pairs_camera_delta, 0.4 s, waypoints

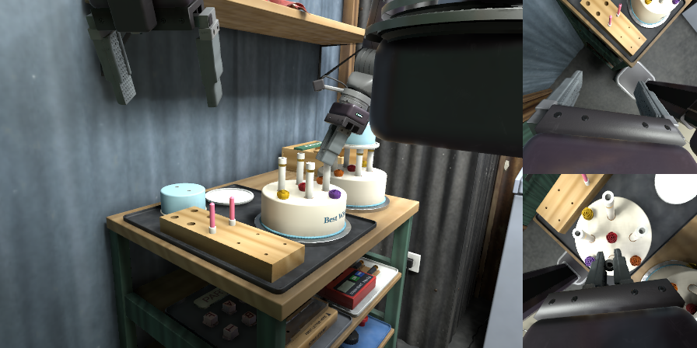R 142 -36 787, -44 89 12, -23 -24 94, 17. L -104 -93 400, 4 77 63, 99 5 -13, 94. Base. Camera 323, 2 -97 -25

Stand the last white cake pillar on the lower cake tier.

R: position x=+0 y=+17 z=+4 rotation rx=+0.2 ry=+0.1 rz=+0.1 grip=-6 | L: position x=+0 y=+0 z=+0 | base forward=+0 left=+0 turn_left=+0.0
